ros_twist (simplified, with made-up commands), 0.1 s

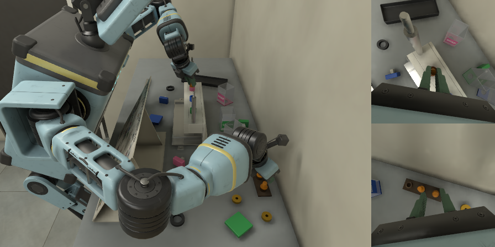R 635 -220 80, 43 26 -86, 50 -86 -1, 34. L 415 258 146, 32 31 -89, 71 -70 1, 12. Base. Camera 389 -760 690, 0 80 -60, 100 0 0

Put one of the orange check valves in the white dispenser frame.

right_twist: {linear: {x: 0.001, y: -0.004, z: -0.033}, angular: {x: -0.04, y: -0.02, z: 0.00}}
right_gripper: {position: 0.034}
left_twist: {linear: {x: 0.000, y: -0.001, z: 0.021}, angular: {x: 0.02, y: -0.05, z: 0.02}}
left_gripper: {position: 0.006}
cmd_vel: {linear: {x: 0.000, y: 0.000}, angular: {z: 0.00}}
